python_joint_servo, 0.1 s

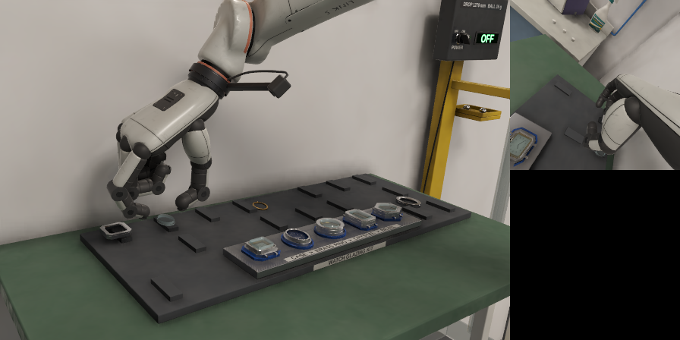R joints -45 48 67 25 62 -106, 485 606 70, 7 2 -100, -36 93 -1, 24, tips 24 35 154, 24 99 156, 9 62 105, -14 57 94, -30 55 84. Torso joints 523. Base. Camera -233 690 370, 91 -28 -30, -28 -96 5
arm.servo_j([-0.793, 0.833, 1.174, 0.428, 1.074, -1.849])
arm.gripper.move(0.024)
arm.move_thumb(0.024, 0.035, 0.154)
arm.move_index(0.024, 0.099, 0.156)
arm.move_middle(0.009, 0.062, 0.105)
arm.move_ring(-0.014, 0.057, 0.094)
arm.move_little(-0.030, 0.055, 0.084)
torso.move(0.523)
base.move(0.000, 0.000, 0.000)

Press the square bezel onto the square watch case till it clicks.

arm.servo_j([-0.805, 0.979, 0.935, 0.386, 1.078, -1.792])
arm.move_thumb(0.024, 0.035, 0.155)
arm.move_middle(0.008, 0.062, 0.105)
arm.move_ring(-0.014, 0.057, 0.093)
arm.move_little(-0.030, 0.056, 0.084)
